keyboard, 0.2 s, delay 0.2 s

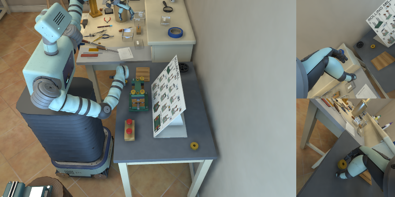R -158 1097 1117, 0 100 0, 12 0 99, 28, tips 13 11 105, 13 67 105, 5 36 62. L -138 731 1309, 0 100 0, -99 0 -14, 48, tips 13 -9 104, 17 -69 106, 4 -70 105. Base. Camera 1113, 0 75 66, 100 0 0

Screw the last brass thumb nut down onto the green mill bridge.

R> x9 thumb 0 1 0 index 0 -2 0
